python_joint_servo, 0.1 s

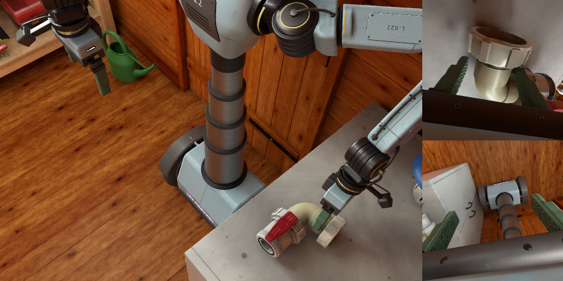R joints 114 6 -89 79 -67 98 -105, 421 34 382, 0 0 -100, 0 -100 0, 110. L joints 67 129 -114 131 67 -30 105, 134 515 67, 33 1 -95, 94 10 32, 71. Torso joints 408. Camera 614 664 1027, -36 -43 -83, -77 64 -1
right.servo_j([1.983, 0.102, -1.548, 1.372, -1.178, 1.710, -1.839])
right.gripper.move(0.110)
left.servo_j([1.165, 2.255, -1.996, 2.281, 1.174, -0.520, 1.824])
left.gripper.move(0.071)
torso.move(0.408)

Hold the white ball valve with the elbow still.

right.servo_j([1.983, 0.101, -1.548, 1.370, -1.178, 1.711, -1.839])
left.servo_j([1.216, 2.194, -2.068, 2.238, 1.093, -0.509, 1.894])
